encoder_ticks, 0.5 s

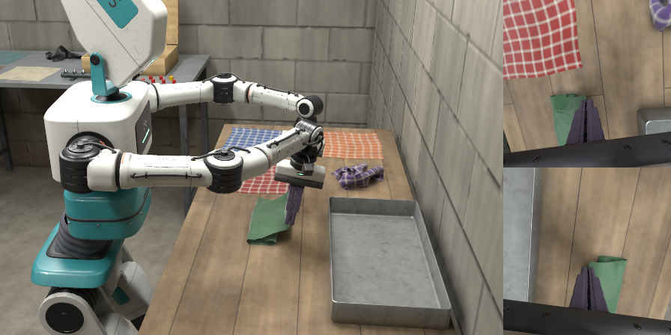R joints 86 -1 -84 49 91 -97 -34, 526 8 70, -16 2 -99, -98 9 16, 2. L joints 89 29 -90 64 94 -97 -60, 546 221 70, -16 1 -99, 98 -10 -16, 2. Torso joints 331. Base. Camera 432 -1441 876, -1 91 -41, 100 1 0
3028,2032,1096,2606,3078,941,1661,2,3063,2378,1020,2778,3122,945,1363,2,331,0,0,2048

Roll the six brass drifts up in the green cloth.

2990,2018,1086,2562,3056,971,1627,3,3023,2351,1014,2730,3102,972,1342,3,330,0,0,2048
